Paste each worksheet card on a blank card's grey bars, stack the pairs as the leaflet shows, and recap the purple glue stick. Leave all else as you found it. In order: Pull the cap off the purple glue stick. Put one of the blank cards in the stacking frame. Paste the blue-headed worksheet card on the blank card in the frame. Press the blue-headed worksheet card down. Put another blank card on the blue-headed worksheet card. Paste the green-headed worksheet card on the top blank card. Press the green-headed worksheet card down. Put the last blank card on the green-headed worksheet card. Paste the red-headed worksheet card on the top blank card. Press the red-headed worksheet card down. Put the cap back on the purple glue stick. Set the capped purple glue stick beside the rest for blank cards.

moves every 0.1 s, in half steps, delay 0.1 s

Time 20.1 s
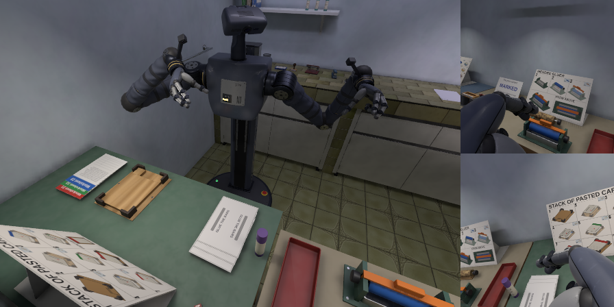C538 R474580430576551461454500411096t515488623i524605624m506606625r490540567l478539560e391610485 L617592422445563445460539583096t515512623i524395624m506394625r490460566l478461560e628644503

L479532438499508485500e498508470
L475536437499510483500e496508467
L469536435498512480500e497506465
L464540433497512478500e495506465
L458542431496512473500e496506463
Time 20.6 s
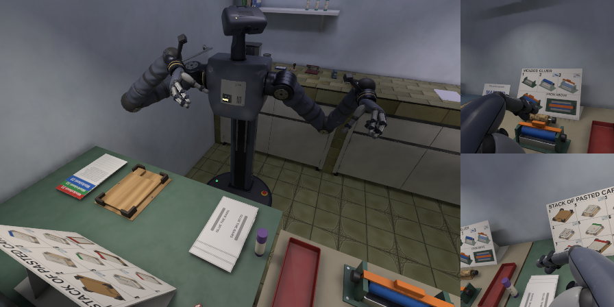C538 R474580430576551461454500411096t515488623i524605624m506606625r490540567l478539560e391610485 L611601405450570449475544586096t515512623i524395624m506394625r490460566l478461560e627646494

L452544431495514471500e496504461
L445544431495516471500e495504460
L440546433494516468500e493502459
L436548438493518466500e492502461
L431550443491520463500e494502462
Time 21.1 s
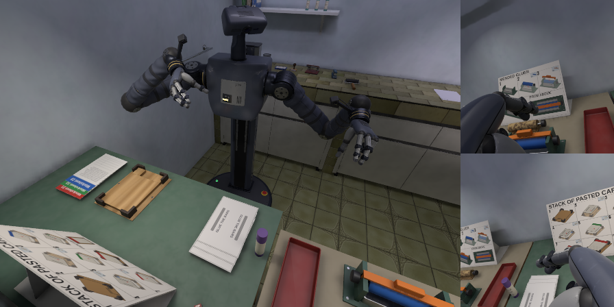C538 R475580430576551461454500411096t515488623i524605624m506606625r490540567l478539560e391610485 L598614387464580453500551586096t515512623i524395624m506394625r490460566l478461560e626646484

L428550446490522461500e493500459
L424550449489522458500e493498459
L422552457487524458500e492496461
L420552462486524459500e491496463
L418548468487522464500e489496463
